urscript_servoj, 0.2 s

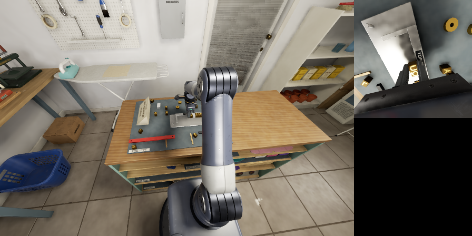R joints 0 46 74 0 60 -89, 578 1 45, 0 0 -100, 100 -2 0, 23. Torso joints 512. Base. Head -6 49. Camera 19 145 655, 66 -7 -75, -11 -99 0
servoj([-0.0013, 0.7997, 1.2934, -0.0010, 1.0462, -1.5511])
rq_move(201)
set_torso([0.512])
set_base([0.000, 0.000, 0.0000])
set_head([-0.1108, 0.8486])

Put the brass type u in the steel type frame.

servoj([-0.0023, 0.8020, 1.2939, -0.0012, 1.0428, -1.5500])
rq_move(229)
set_base([0.000, 0.000, 0.0002])
